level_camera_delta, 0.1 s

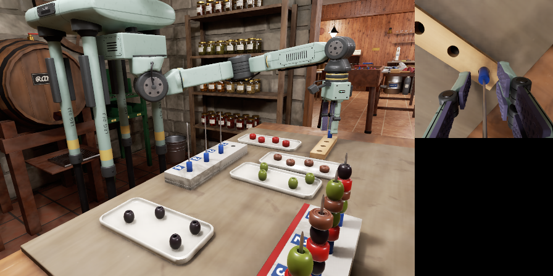R 402 225 826, 0 100 1, -1 -1 100, 32. Base. Camera 291, -1 29 96, 100 3 0

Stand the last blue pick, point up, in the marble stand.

R500502499
